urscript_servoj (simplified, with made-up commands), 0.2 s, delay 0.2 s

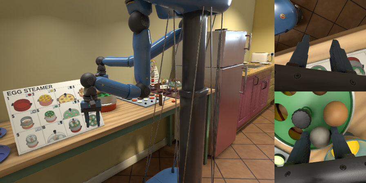R joints -44 52 42 2 -93 82, 523 230 134, -2 4 -100, 61 79 2, 42. L joints 82 -7 121 0 -114 -112, 121 514 82, 0 1 -100, 50 86 1, 41. Torso joints 787. Base. Camera -643 844 446, 75 -61 -25, -64 -76 -5
right: servoj([-0.7748, 0.8999, 0.7318, 0.0407, -1.6220, 1.4339])
right: rq_move(141)
left: servoj([1.4368, -0.1141, 2.1135, 0.0027, -1.9919, -1.9621])
left: rq_move(143)
set_torso([0.787])
set_base([0.000, 0.000, 0.0000])

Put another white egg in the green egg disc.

right: servoj([-0.7856, 0.9082, 0.8318, 0.0079, -1.7383, 1.4438])
left: servoj([1.4358, -0.1144, 2.1141, 0.0024, -1.9920, -1.9612])
set_base([0.000, 0.000, -0.0001])
